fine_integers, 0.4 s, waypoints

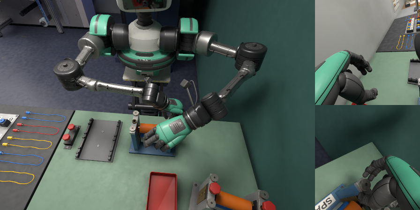R 337 147 229, 1 -1 -100, -37 93 -1, 33, tips 15 23 124, 24 71 125, 6 70 126, -10 40 66, -22 39 59. L 524 80 354, -5 -41 -91, -59 75 -30, 38, tips 15 -20 125, 24 -73 125, 6 -74 125, -10 -40 66, -22 -39 60. Base. Camera 775 98 849, -62 -3 -78, -6 100 1
33711,14737,22913,-5939,30784,-121,3319,1495,2255,12400,2382,7108,12524,618,7039,12553,-997,4018,6586,-2158,3887,5943,52388,8013,35392,8848,-27712,5645,3817,1538,-2001,12450,2363,-7280,12535,632,-7355,12477,-981,-4032,6567,-2153,-3939,5956,0,0,0

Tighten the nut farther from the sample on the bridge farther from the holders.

33663,14678,22880,-5926,30780,-124,456,1491,3162,12421,2403,6335,12554,625,6166,12546,-996,4037,6533,-2103,3900,5922,52374,8012,35400,8848,-27714,5645,3837,1555,-1997,12450,2355,-7340,12536,634,-7346,12478,-982,-4035,6581,-2136,-3919,5962,0,3,0
